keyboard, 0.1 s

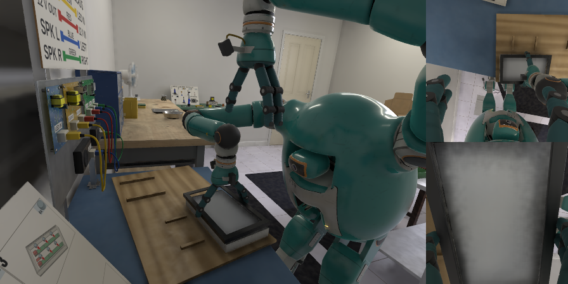R 57 391 621, 2 100 5, 86 -4 51, 126, tips 0 -86 138, 12 86 140, -12 86 140. L 79 64 465, 0 100 0, -48 0 88, 126, tips 0 75 145, 12 -74 147, -12 -74 147. Base. Camera 445, 2 28 96, 100 -7 0

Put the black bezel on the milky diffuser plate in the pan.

R> f2 s1
